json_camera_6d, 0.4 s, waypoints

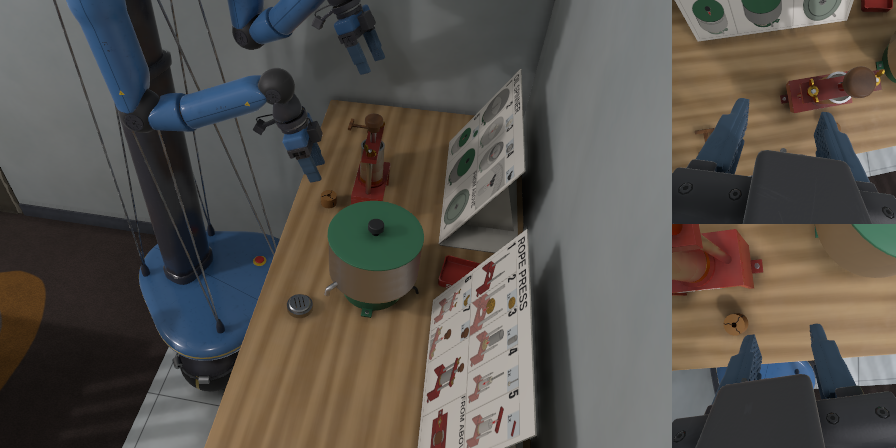R -46 -128 1364, 34 69 64, -11 70 -70, 48. L 85 -392 1438, 42 79 44, -51 61 -61, 64. Base. Camera 1083, 0 -70 -71
{"right": {"position": [-0.046, -0.128, 1.364], "rotation": [0.934, -0.165, -0.318, -0.115, 0.703, -0.702], "gripper": 0.048}, "left": {"position": [0.085, -0.392, 1.438], "rotation": [0.749, -0.032, -0.662, -0.510, 0.609, -0.607], "gripper": 0.064}, "base": [0.000, 0.000, 0.000]}

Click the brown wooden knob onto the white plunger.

{"right": {"position": [-0.045, -0.126, 1.365], "rotation": [0.933, -0.163, -0.321, -0.119, 0.703, -0.702], "gripper": 0.048}, "left": {"position": [0.087, -0.402, 1.445], "rotation": [0.750, -0.033, -0.661, -0.507, 0.613, -0.606], "gripper": 0.064}, "base": [0.000, 0.000, 0.000]}
